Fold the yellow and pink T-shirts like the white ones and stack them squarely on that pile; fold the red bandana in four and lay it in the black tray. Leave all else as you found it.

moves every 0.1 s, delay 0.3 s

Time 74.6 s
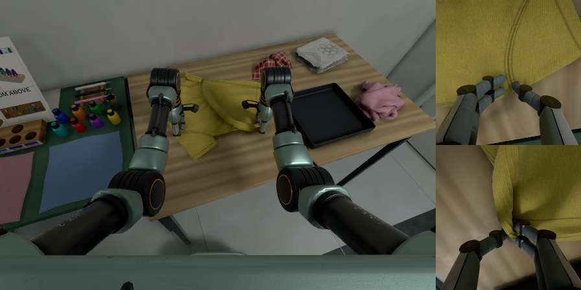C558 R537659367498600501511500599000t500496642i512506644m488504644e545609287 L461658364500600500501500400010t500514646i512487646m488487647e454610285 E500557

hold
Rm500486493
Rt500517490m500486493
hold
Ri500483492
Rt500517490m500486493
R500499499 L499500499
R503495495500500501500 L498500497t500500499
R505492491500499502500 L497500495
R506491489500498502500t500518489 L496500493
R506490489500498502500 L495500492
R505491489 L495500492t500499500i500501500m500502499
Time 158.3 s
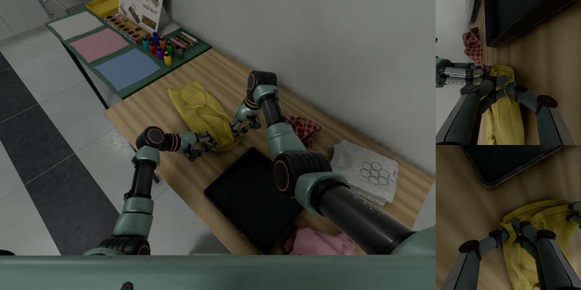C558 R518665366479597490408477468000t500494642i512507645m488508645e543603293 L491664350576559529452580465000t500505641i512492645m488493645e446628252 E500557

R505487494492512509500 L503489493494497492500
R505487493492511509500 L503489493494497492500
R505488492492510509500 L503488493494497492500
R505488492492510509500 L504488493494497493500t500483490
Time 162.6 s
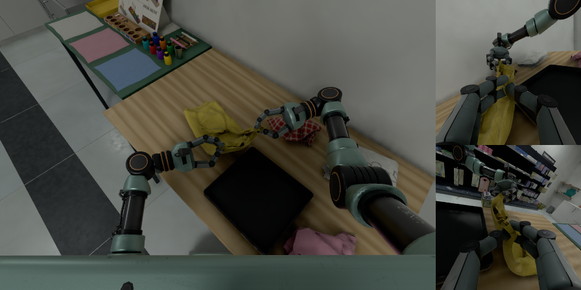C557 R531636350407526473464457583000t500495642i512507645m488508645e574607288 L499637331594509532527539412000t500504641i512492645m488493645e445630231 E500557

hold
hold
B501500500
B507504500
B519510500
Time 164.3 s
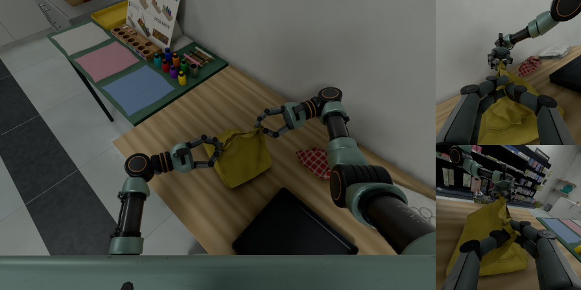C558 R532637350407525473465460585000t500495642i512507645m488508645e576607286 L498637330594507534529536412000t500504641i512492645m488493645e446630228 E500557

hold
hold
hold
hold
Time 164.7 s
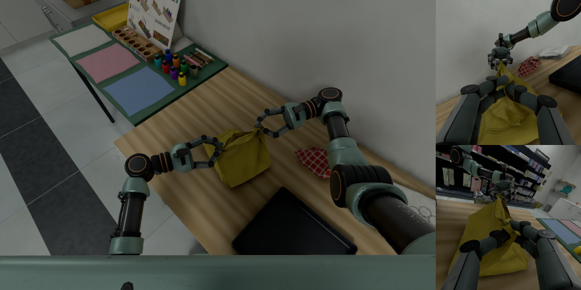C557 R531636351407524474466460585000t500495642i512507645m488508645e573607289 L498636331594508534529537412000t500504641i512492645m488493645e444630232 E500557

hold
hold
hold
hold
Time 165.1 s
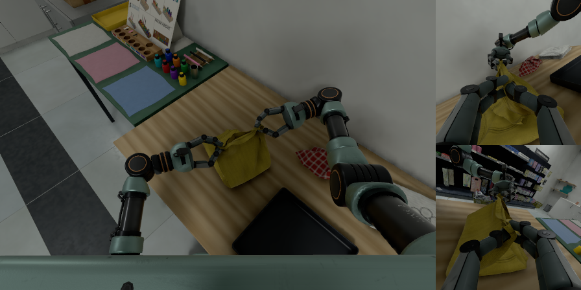C558 R531636351407524474466460585000t500495642i512507645m488508645e574607288 L498636331594508534529537412000t500504641i512492645m488493645e444630231 E500557

R498500501494503501500 L498500502497496498500
R497501503489505502500 L497501503493493496500
R497502503487506503500 L496502503491492494500
R496502504486507503500 L496502504491492494500
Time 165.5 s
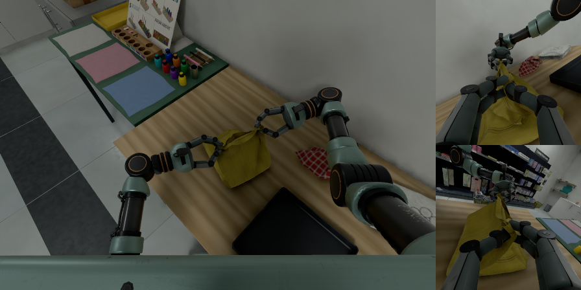C557 R531636351407524474466460585000t500495642i512507645m488508645e574607289 L498636331594508534529537412000t500504641i512492645m488493645e444630231 E500557

R496502504486507501500 L496503504491492494500
R496502504486506501500 L496503505490492494500
R497503504486506500500 L496503505489492494500
R497503504487506500500 L497503505490492494500
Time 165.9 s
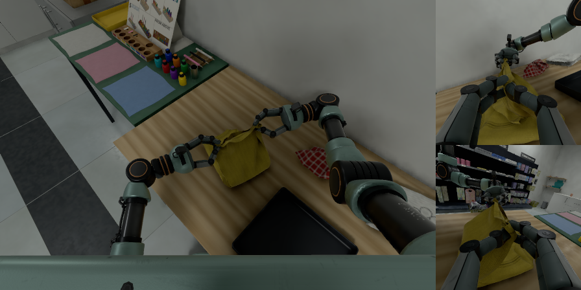C557 R530638353404516479476478594000t500495642i512507645m488508645e573606290 L496638333589505544542522412000t500504641i512492645m488493645e445630228 E500557

R497504503487505500500 L497503504490493493500
R496504503487505499500 L496504504489493493500
R496503504487505499500 L495504505489494493500
R496504504487505499500 L496504505489495493500
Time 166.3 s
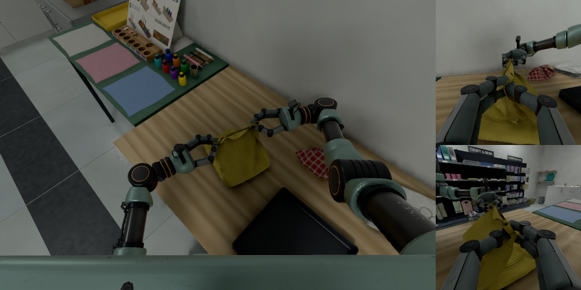C557 R529639355402512484484497599000t500496642i512507645m488508645e573605290 L495639336584505553553505416000t500504641i512492645m488493645e447630225 E500557

R496504504487505499500 L496505505489495492500
R496504504487505498500 L496504505489496492500
R496504504488505498500 L496504505489497492500
R496504504488505498500 L496505506489497491500
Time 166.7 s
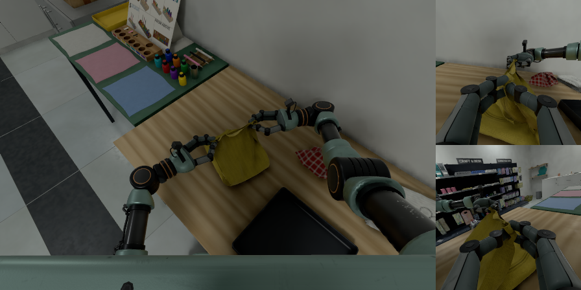C557 R527641357401511488490514598000t500496642i512507645m488508645e572605291 L493641338581505559559488420000t500504641i512493645m488493645e447630224 E500557

R496504505488505498500 L496505506488498491500
R496505504488504497500 L496505506488499492500
R496505505488504496500 L495506506487499494500
R496506504489504495500 L495506505487498495500
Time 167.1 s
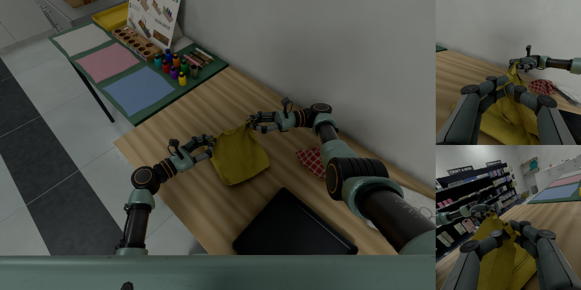C557 R526644360401512494498534594000t500496642i512507645m488508645e571605291 L492644341578505562560465428000t500504641i512493645m488493645e447630225 E500557

R496506505489504493500 L496506506486498496500
R496506504489504492500 L496506506485498498500
R495506505489504492500 L496507506485497499500
R495507504489505491500 L495507506485496499500
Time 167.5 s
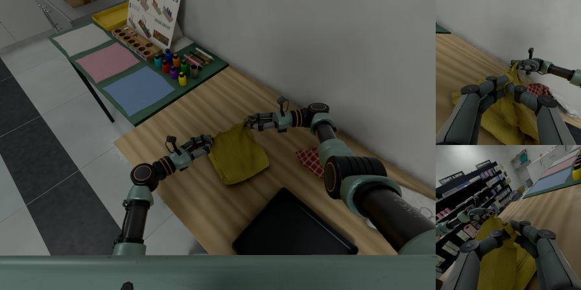C557 R524646362401516497505548588000t500496642i512507645m488508645e571605292 L490646343578509562557449436000t500504641i512493645m488493645e445630228 E500557

R495506505490505490500 L496507506485495500500
R496507504490505490500 L496507506486495501500
R496507505491505490500 L497508505486494500500
R496508504491506490500 L497508505487493500500
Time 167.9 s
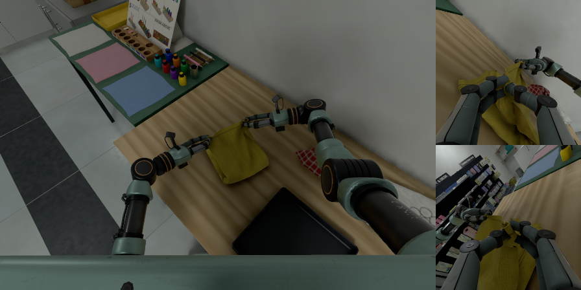C557 R522650365404529500518561577000t500496642i512507645m488508645e569606291 L488650347575522562558433453000t500504641i512493645m488493645e445630230 E500557

R496508504491506491500 L498507505488493500500
R496508503491505491500 L498507505488493500500
R496507503491505491500 L498508504489493499500
R496507503491505491500 L498508503489494499500
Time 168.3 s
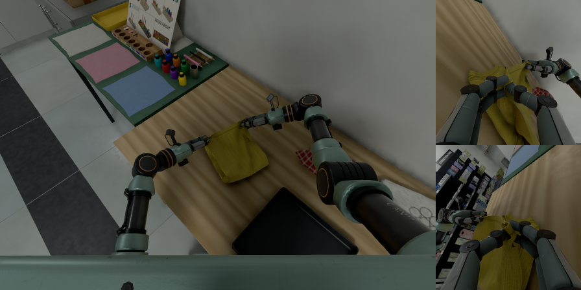C557 R521654367410543502533567566000t500496642i512507645m488508645e567607290 L487654349569534563562426473000t500504641i512493645m488493645e447630232 E500557

R496507502491504490500 L497508503488496499500
R496507502491503490500 L497508504487497499500
R496507502492502489500 L497508504485498500500
R497507503492502488500 L498508504485499500500
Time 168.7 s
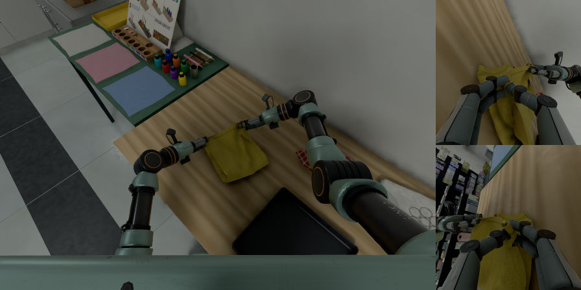C557 R520658369416554501546570554000t500496642i512507645m488508645e564607291 L486658351564544563562422491000t500504641i512493645m488493645e449630235 E500557

R496507502492501487500 L499507504484499501500
R497507502493500488500 L499507503485499501500
R498504500495500492500 L499504501490499501500
hold
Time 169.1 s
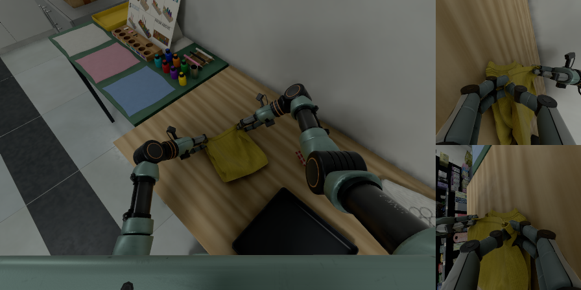C557 R518662371426567497559568544000t500496642i512507645m488508645e560603294 L485662353563556554562422509000t500504641i512493645m488493645e448630241 E500557

R500498498500500499500
L501498499
hold
hold
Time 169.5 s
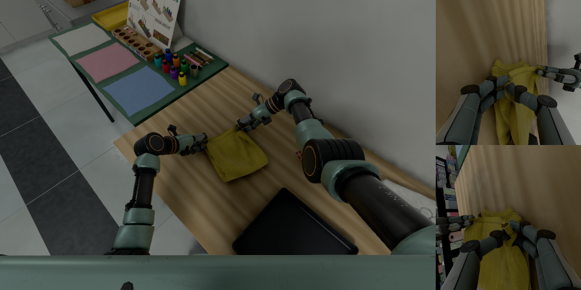C558 R518664371432573492565564540000t500496642i512507645m488508645e558598298 L485664354562563547562424519000t500504641i512493645m488493645e449629246 E500557

hold
hold
hold
hold
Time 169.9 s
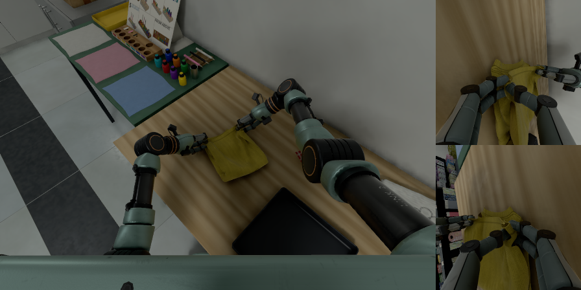C558 R518664371433573492566564540000t500496642i512507645m488508645e558598299 L485664354562563547562424519000t500504641i512493645m488493645e449629246 E500557

hold
R500499498
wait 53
R500499498t500515492i500484493m500485493 L500500499t500485492i500515493m500514493
R500500498t500512494i500487494m500487494 L500501499t500488494i500513494m500512495
Rt500507497i500492496m500492496 Lt500494497i500508496m500507497
Rt500495501i500502499m500502499 Lt500505502i500498500m500498500
Rt500487503i500509501m500509501 Lt500513503i500491501m500491501
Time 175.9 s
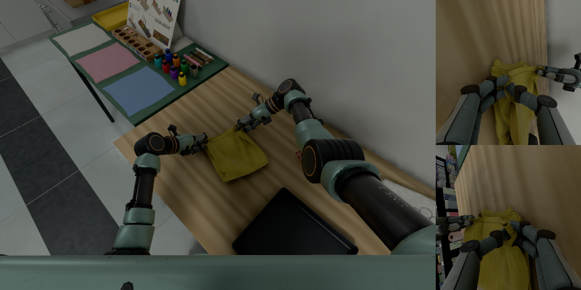C558 R518664371433573493565564540000t500496642i512507645m488508645e558598299 L485664354562563547562424519000t500504641i512492645m488493645e449629246 E500557

Rt500485503i500510501m500510501 Lt500515504i500490502m500490502
Rt500489503
Rt500496502i500504501m500503501 Lt500505502i500496501m500496501
Ri500501500 Lt500501500i500499500
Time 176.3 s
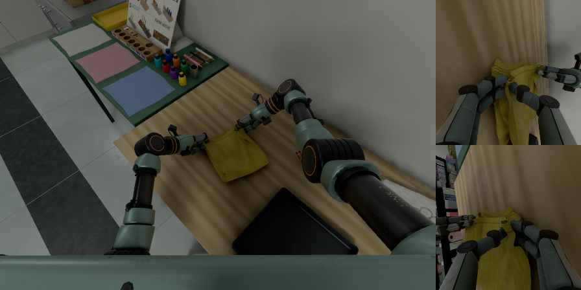C558 R518665371433573493565564540007t500488644i512512645m488513646e558598299 L485665354562563547562424519007t500512644i512488646m488488645e449629246 E500557

Rt500499500i500501500m500501500 L499499499t500501500i500499500m500498500
R503498498 L497498497m500499500
R506496498i500501500 L494497496i500499500m500499500
R509494498m500501500 L493496494
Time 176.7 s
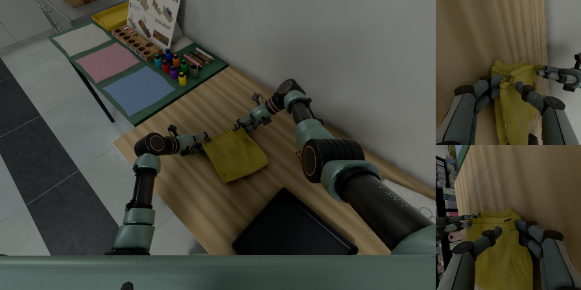C558 R518665371433573493565564540020t500481646i512518646m488518647e558598299 L485665354562563547562424519020t500519646i512482647m488482647e449629246 E500557

R510493497t500499500i500501500m500501500 L492495494t500501500i500499500m500499500
R510492497 L491493494
R510489496i500501500m500501500 L491491494i500499500m500499500
R511486496 L491489494
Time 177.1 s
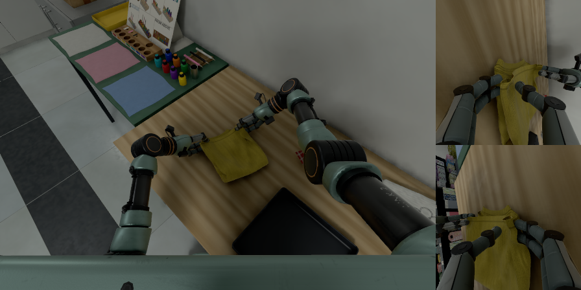C558 R521663371433574493566564540022t500480646i512519646m488519647e559599298 L482664352562563547562424519021t500520646i512481647m488481647e447629245 E500557

R510486495 L492488494
R506491496 L495491496
hold
hold
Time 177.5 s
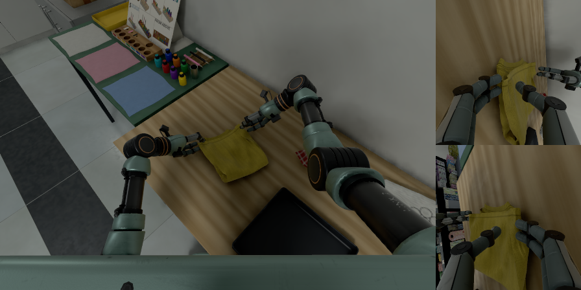C558 R525659370433574493566564540024t500479646i512520646m488520647e561602296 L479660350562563548562424519023t500521646i512481647m488481647e444630243 E500557

hold
R500498499
hold
hold
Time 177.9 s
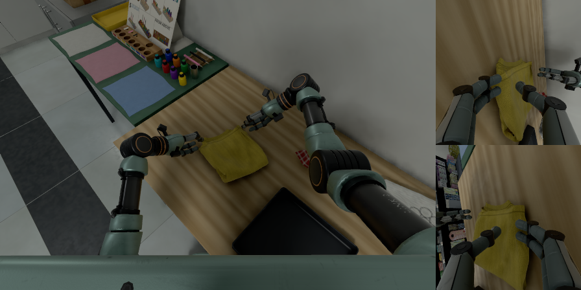C558 R526658370433574493566564540024t500479646i512520646m488520647e562603295 L478659350562563547562424519023t500521646i512480647m488480647e443630242 E500557

hold
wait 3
R499493499502497499500 L500493499503505504500
R499488499505493497500 L500488499505509508500
R499485499506491496500 L500485500506512510500
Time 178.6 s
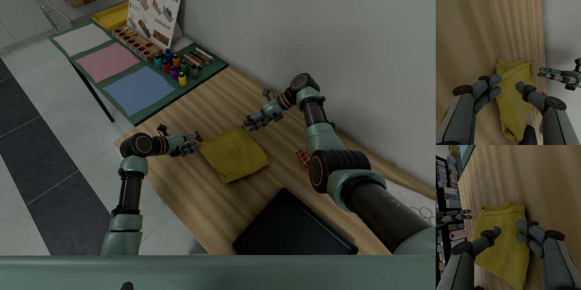C558 R526658370433573493565564540024t500479646i512520646m488520647e562603295 L478659350562563547562424519023t500521646i512480647m488480647e443630242 E500557

R500486498506491497500 L500486500505512510500
R500486499506492497500 L500486500505512510500
R500487499506492497500 L500487499505512510500
R499487498506492496500 L500488499505513510500
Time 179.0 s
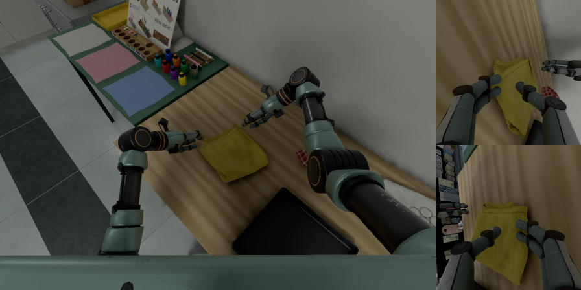C557 R526654370436576491564560548024t500479646i512520646m488520647e561603295 L478655350561566545570429508023t500521646i512480647m488480647e443630245 E500557

R499488499506492496500 L500489499505513509500
R499491498505492497500 L500490500505513509500
R499492499505491497500 L501491500505513509500
R499494499505491496500 L501493500505513509500
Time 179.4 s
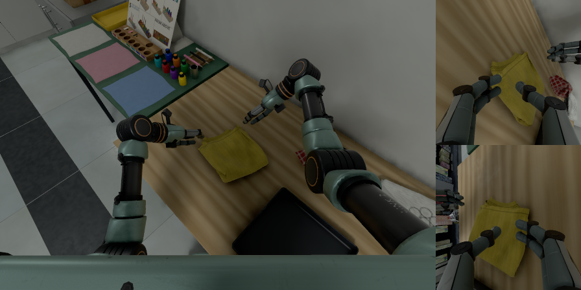C558 R526648370441580491560551562024t500479646i512520646m488520647e560603295 L478650350558572538580442487023t500521646i512480647m488480647e445629250 E500557

R499494499505492496500t500499500i500501500m500501500 L500495500505513509500t500501500i500499500m500499500
R499495499505493497500 L500496501504513508500
R498496499505492497500i500501500m500501500 L501495502504514508500t500501500i500499500m500499500
R498496499506492497500 L501495503504514508500t500501500
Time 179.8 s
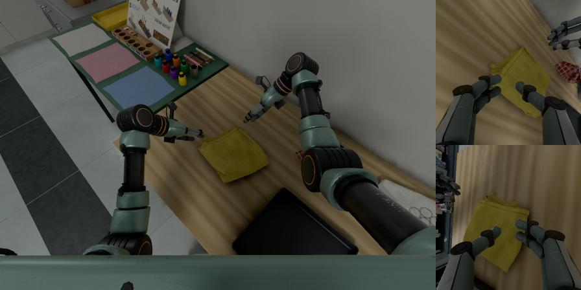C558 R526646369446584490554543573024t500479646i512520646m488520647e558602295 L478647350555577533583454468023t500521646i512480647m488480647e447627254 E500557

R498496500506492496500t500499500i500502500m500501500 L500495504504514508500t500502500i500498500m500498500
R497496500505492496500 L500495505504514508500
R496496501505492496500t500498500i500502500m500502500 L500496506503514508500t500502500i500498500m500498500
R496496500505492497500 L501496507503514507500
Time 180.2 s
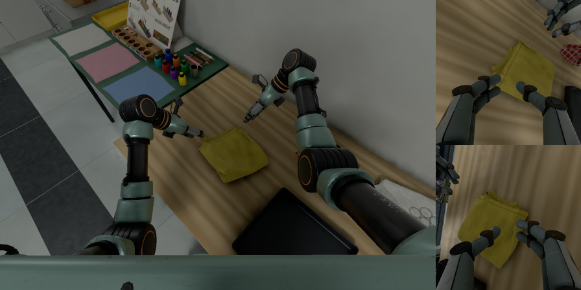C558 R526645370451586491548536580025t500478646i512521647m488521647e556602295 L478646351552581528580465451025t500522646i512480647m488479647e449625260 E500557

R496496500505492497500t500497500i500502500m500503500 L501496507503514507500t500502500i500498500m500498500
R496496500505492496500 L501495508503515507500
R496497501504492496500t500497500i500503500m500503500 L501496509503515508500t500503500i500497500m500497500
R495497501504492496500 L501496510503515508500
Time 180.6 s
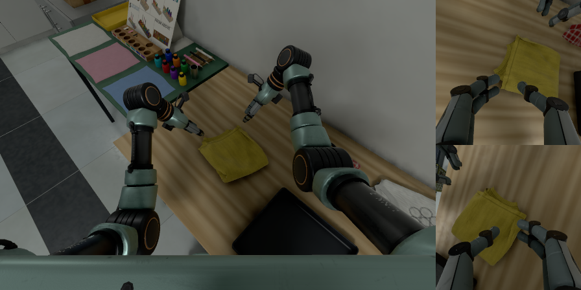C558 R524644370457590492538526589029t500476646i512523647m488523647e553602296 L478644354548586520570477432030t500524646i512477647m488477647e451622266 E500557

R494497501505492496500t500497500i500503500m500503500 L501497511503515507500t500503500i500497500m500497500
R494497501505492496500 L501496512503515507500
R494498501504493497500t500497500i500503500m500503500 L501497512503515507500t500503500i500497500m500497500
R494498501504493497500t500497500i500503500m500503500 L501497512502515507500i500497500m500497500
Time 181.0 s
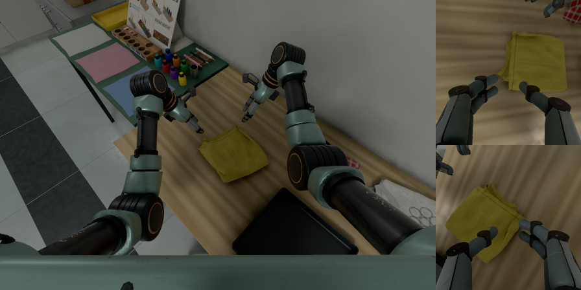C558 R523643371463593494529518594035t500473646i512526647m488526647e550601296 L478643358542590514555487418035t500527646i512475647m488475647e453618274 E500557

R494498501504492496500t500497500i500504500m500503500 L501497513502515506500t500503500i500497500m500497500
R493497502504492496500t500497500m500503500 L501497514502515506500t500503499i500497499m500497499
R493497502504493496500t500497500i500503500m500503500 L500498514502515506500i500497499m500497499
R493498502504493496500t500497500i500503500m500504500 L501497515502515506500t500504500i500496500m500496500
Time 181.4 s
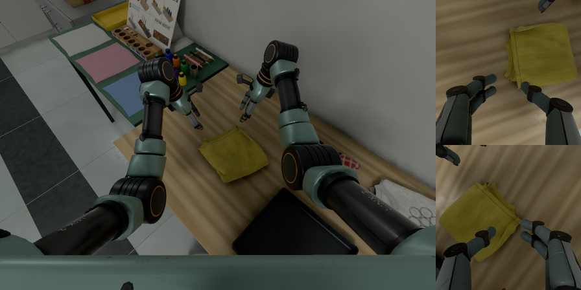C558 R520642372468595496519511598042t500470646i512529647m488529647e547600296 L479643364535593508536495407041t500530646i512471647m488471647e454612281 E500557

R493498502504493496500t500497500i500503500 L501497515501515506500t500504500i500496500m500496500
R493498502504493496500t500496500i500504500m500504500 L502498516501516506500t500504500i500496500m500496500
R493499502504493497500 L502498515501515505500i500497500
R495499500503496498500 L501498508501509503500
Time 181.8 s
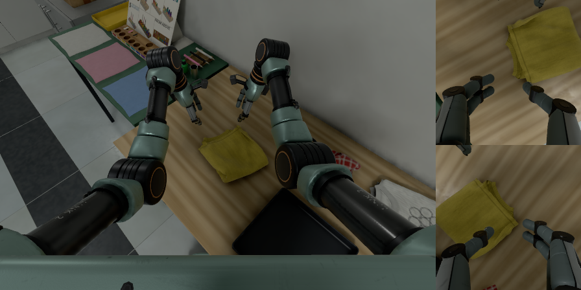C558 R518642373473596497510506599048t500467646i512532647m488532647e543599296 L479642369529596504518498402047t500533645i512468647m488468646e455605289 E500557

L500498502
R500499498
hold
hold
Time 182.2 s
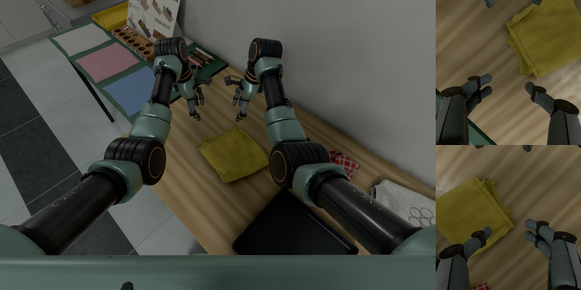C558 R515642374478597500502500600055t500463646i512535647m488535647e540598296 L479642375523597499498500400055t500537645i512465647m488465647e455596296 E500557

hold
hold
R501499499
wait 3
B500502498
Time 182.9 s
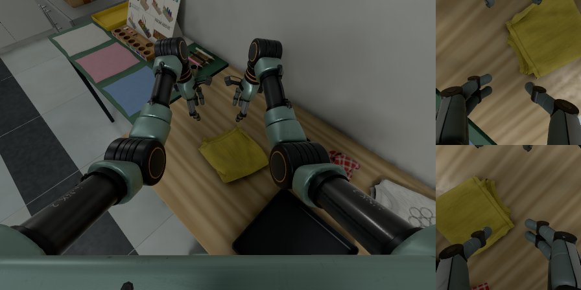C558 R515642375478597501502500600055t500463646i512536647m488536647e540598296 L479642375523597500499500400055t500537645i512465647m488464647e455596296 E500557

B500507491
B500516482
B500525472
B500533462
B500541452
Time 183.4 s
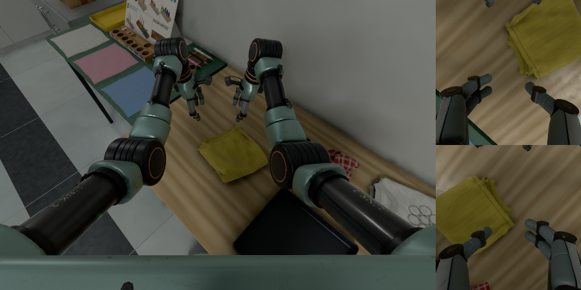C558 R515642375477597501502500600055t500463646i512536647m488536647e539598296 L479642375523597500499500400055t500537645i512465647m488464647e455596296 E500557

B501547445
B501554437
B502559431
B502564426
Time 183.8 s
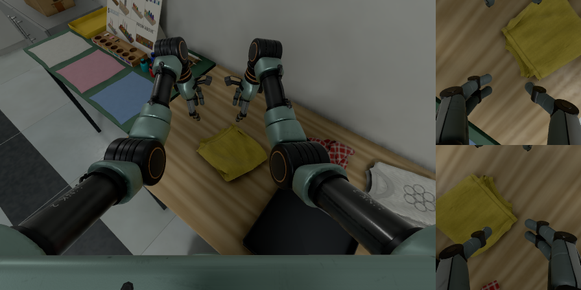C558 R515642375477597501502500600055t500463646i512536647m488536647e539598296 L479642375523597500499500400055t500537645i512465647m488464647e455596297 E500557

B503566422
B503571417
B503572416
B503573415
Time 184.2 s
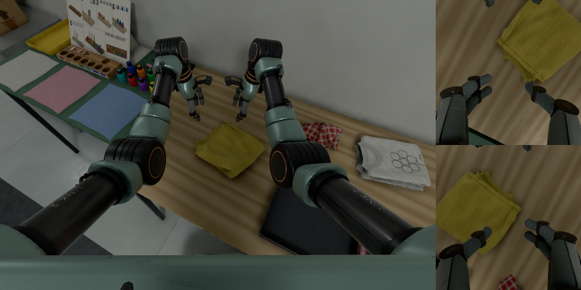C558 R515642375477597501502500600055t500463646i512536647m488536647e541598298 L479642375523597500499500400055t500537645i512465647m488464647e456596296 E500557

B504571416
B504569419
B503567420
B502564425
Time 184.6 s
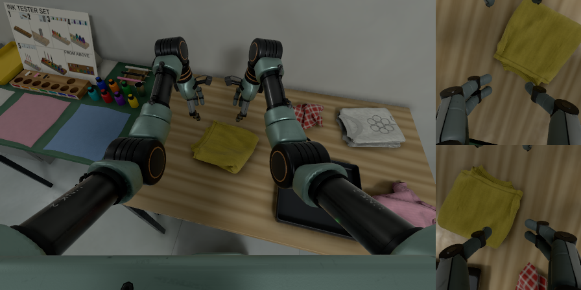C557 R516642375478597501502500600055t500463646i512536647m488536647e542598298 L479642375523597500499500400055t500537645i512465647m488464647e457596296 E500557

B502558432
B501552438
B501547444
B501539454
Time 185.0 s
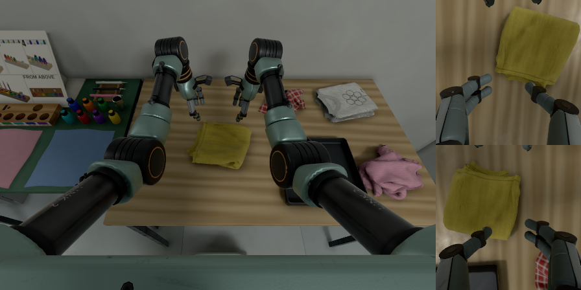C558 R516642375478597501502500600055t500463646i512536647m488536647e542598297 L479642375523597500499500400055t500537645i512464647m488464647e457596296 E500557

B501533462
B500524471
B499516482
B499507491
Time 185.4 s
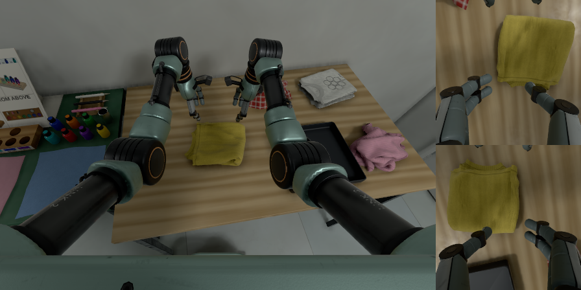C558 R516642375478597501502500600055t500463646i512536647m488536647e540598296 L479642375523597500499500400055t500537645i512464647m488464647e456596297 E500557

hold
hold
hold
R499499499
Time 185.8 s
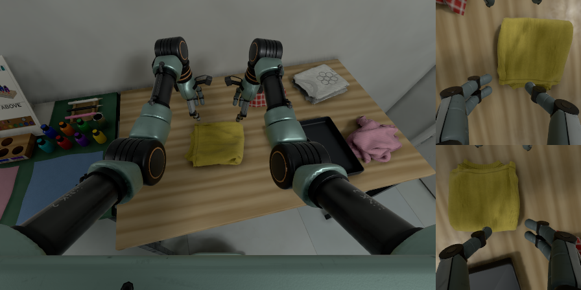C558 R516642375478597501502500600055t500463646i512536647m488536647e541598296 L480642375523597500499500400055t500537645i512465647m488464647e456596297 E500557

hold
hold
hold
hold
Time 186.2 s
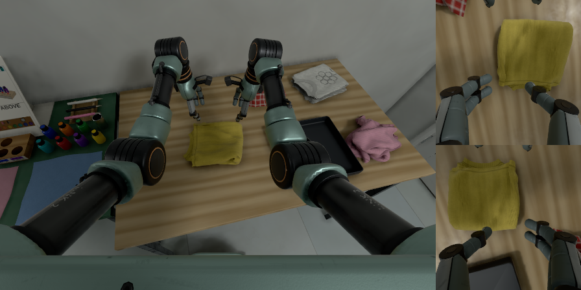C558 R515642375477597501502500600055t500463646i512536647m488536647e540598296 L479642375523597500499500400055t500537645i512464647m488464647e455596296 E500557

R500500499 L500500499
R500506499e501505502 L500506499e499505502
R500515499e501514502 L500514499e499514502
R500522498e501521502 L500522498e499521502
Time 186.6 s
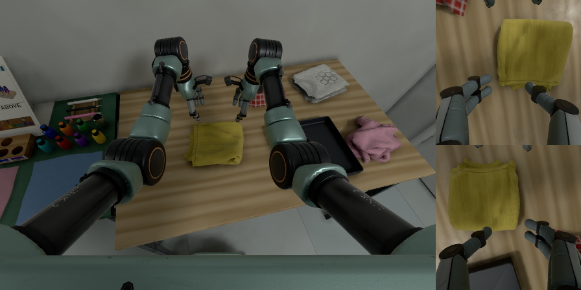C558 R515642375478597501502500600055t500463646i512536647m488536647e540598296 L479642375523597500499500400055t500537645i512464647m488464647e455596297 E500557

R500523499e501521502 L500523499e499521502
R500521499e501521502 L500521499e499520502
R500515498e501516502 L500514498e499515502
L500505498
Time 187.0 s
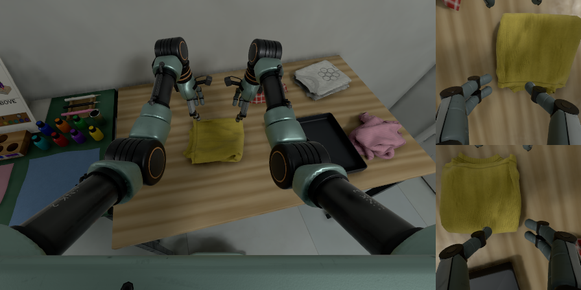C558 R515642375478597501502500600055t500463646i512536647m488536647e540598296 L479642375523597500499500400055t500537645i512464647m488464647e455596297 E500557

hold
hold
hold
L500500499
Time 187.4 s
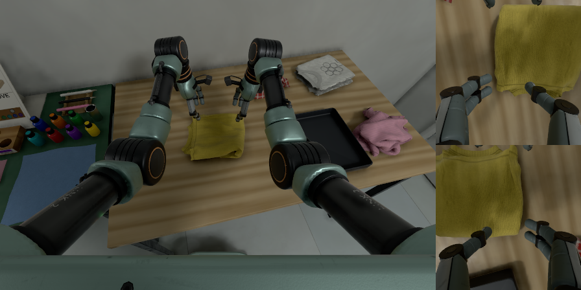C558 R515642374478597500502500600055t500463646i512536647m488536647e540598296 L479642375523597500499500400055t500537645i512464647m488464647e455596296 E500557

R501501500 L500502499
R501508500500499500500 L500509499
R502515501499499500500 L501516499499499500500
R502518501498499500500 L501518500
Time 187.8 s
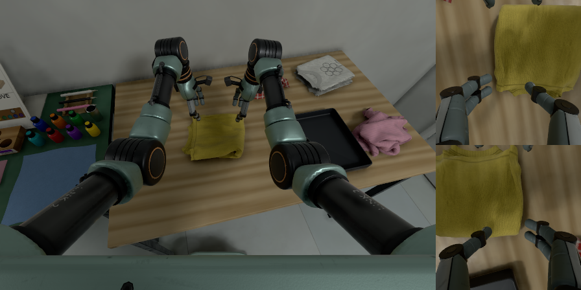C558 R515642375478597501502500600055t500463646i512536647m488536647e540598296 L479642375523597500499500400055t500537645i512464647m488464647e455596297 E500557

R502517501499499500500 L501517500499499500500
R501515500500499500500 L501515499
R501512499 L500512498
R500509498 L500510498
